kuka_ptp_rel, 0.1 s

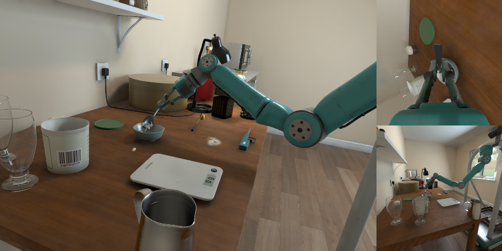R joints 23 33 81 31 -78 40, 1062 -198 119, 68 26 -69, -58 -40 -71, 9. Camera 657 636 351, 31 -90 -32, -93 -36 9

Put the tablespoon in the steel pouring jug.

PTP_REL {A1 0.97, A2 -0.80, A3 -0.66, A4 5.21, A5 2.34, A6 -8.59}
GRIP(0.0)
